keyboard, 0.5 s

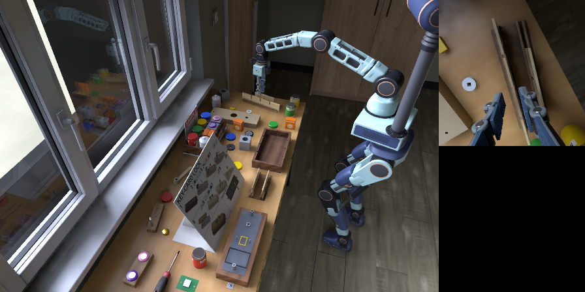R 214 1100 1752, 1 100 0, 57 -1 82, 26. Base. Camera 1214, -2 66 75, 100 3 0

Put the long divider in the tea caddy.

> d1 f23 w2
